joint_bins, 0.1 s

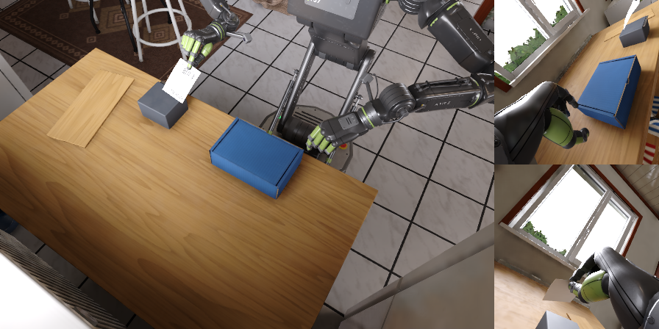R joints 53 79 -98 136 -55 -74 119, 443 -289 197, 87 -3 -50, 50 -6 87, 0, tips 15 39 123, 18 49 125, 7 45 63, -10 43 56, -22 42 51. L joints 57 63 -62 115 74 -41 4, 487 169 160, 18 -21 -96, -69 67 -28, 27, tips 15 -18 124, 15 -77 125, 6 -43 74, -10 -40 66, -22 -39 60. Torso joints 404. Base. Camera 1035 262 918, -45 -26 -85, -51 86 0

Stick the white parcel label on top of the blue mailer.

128 110 133 126 136 117 116 0 128 128 128 128 129 129 128 128 128 128 128 128 128 128 128 126 123 129 117 148 132 101 78 128 128 128 128 128 128 128 128 128 128 128 128 128 128 128 128 128 128 128
